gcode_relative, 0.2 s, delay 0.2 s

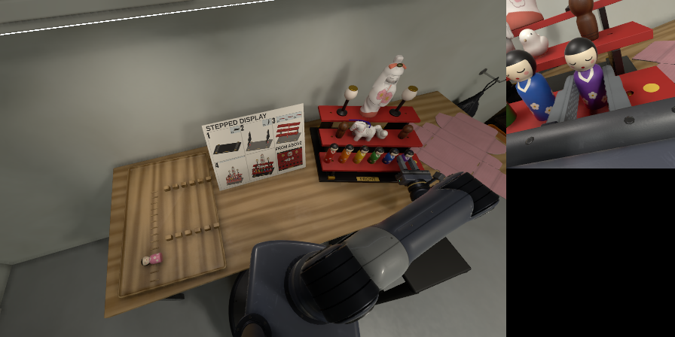R 594 -438 104, 100 9 0, 9 -100 0, 31. Base. Head 6 57. Camera 11 159 825, 54 6 -84, 10 -99 0

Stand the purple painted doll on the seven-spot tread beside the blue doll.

G91 G1 X0.0 Y0.0 Z0.0 A0.0 B0.0 C0.0 S42.1
